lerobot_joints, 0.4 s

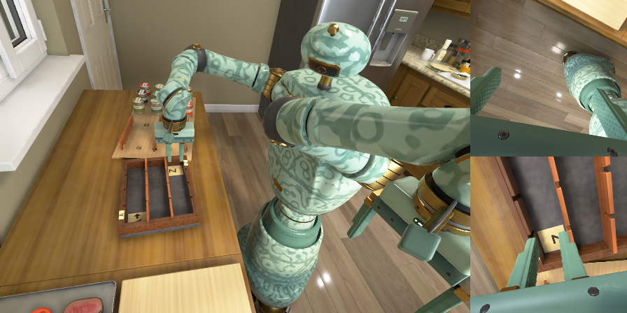R joints 114 29 -98 98 -113 104 -44, 514 -112 116, 1 0 -100, 98 -19 1, 25. L joints 126 -14 64 102 -4 149 18, 348 452 338, 0 0 -100, 0 -100 0, 110. Torso joints 243. Base. Camera 651 509 649, -39 -68 -63, -91 40 13
{"right_j1.pos": 114.4, "right_j2.pos": 29.0, "right_j3.pos": -98.3, "right_j4.pos": 97.8, "right_j5.pos": -112.6, "right_j6.pos": 104.0, "right_j7.pos": -43.9, "right_grip.pos": 23, "left_j1.pos": 126.1, "left_j2.pos": -13.7, "left_j3.pos": 63.8, "left_j4.pos": 102.1, "left_j5.pos": -3.6, "left_j6.pos": 149.3, "left_j7.pos": 17.9, "left_grip.pos": 100, "t1.pos": 242.7, "forward.pos": 0.0, "left.pos": 0.0, "turn_left.pos": 0.0}

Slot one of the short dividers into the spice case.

{"right_j1.pos": 116.2, "right_j2.pos": 46.8, "right_j3.pos": -99.4, "right_j4.pos": 111.6, "right_j5.pos": -114.5, "right_j6.pos": 106.0, "right_j7.pos": -45.5, "right_grip.pos": 23, "left_j1.pos": 126.2, "left_j2.pos": -13.8, "left_j3.pos": 63.8, "left_j4.pos": 102.1, "left_j5.pos": -3.6, "left_j6.pos": 149.3, "left_j7.pos": 17.9, "left_grip.pos": 100, "t1.pos": 242.1, "forward.pos": 0.0, "left.pos": 0.1, "turn_left.pos": 0.0}
